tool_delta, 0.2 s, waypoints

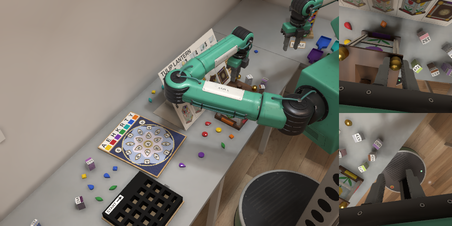R 540 914 1265, 1 100 0, 97 -1 22, 40. L 285 994 1154, 0 100 -1, 60 1 80, 22. Base. Camera 1176, -1 73 68, 100 1 0

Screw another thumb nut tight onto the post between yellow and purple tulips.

R500500500 L500500501500501605478 B500500500
